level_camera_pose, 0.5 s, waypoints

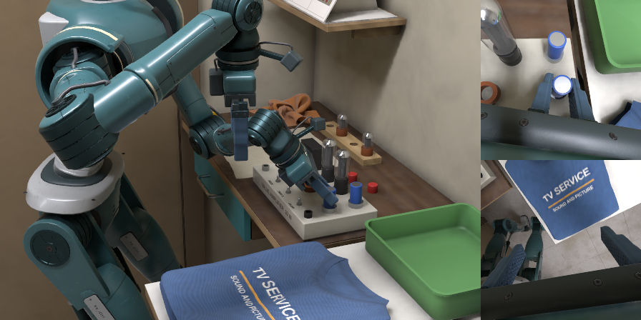R -5 448 1086, 0 100 1, 5 1 -100, 110. L 180 687 1352, 67 74 4, 5 1 -100, 23. Base. Camera 1567, 0 41 91, 100 1 0
R499612522500600501505501400110 L545672588567574504505501400023 B500500500

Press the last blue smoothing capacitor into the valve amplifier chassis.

L545672588567574504505501400037
